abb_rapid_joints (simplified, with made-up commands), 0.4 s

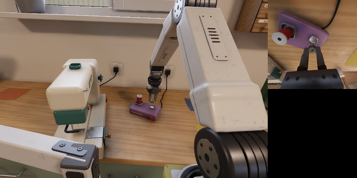R joints -9 43 92 0 45 1, 602 77 960, 0 0 -100, 15 -99 0, 19. Camera -46 155 1348, 89 3 -46, 6 -100 3
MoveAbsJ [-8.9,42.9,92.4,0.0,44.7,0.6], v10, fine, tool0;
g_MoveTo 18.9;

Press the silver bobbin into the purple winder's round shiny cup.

MoveAbsJ [-8.7,43.3,92.0,-0.2,44.6,0.4], v20, fine, tool0;
g_MoveTo 0.0;
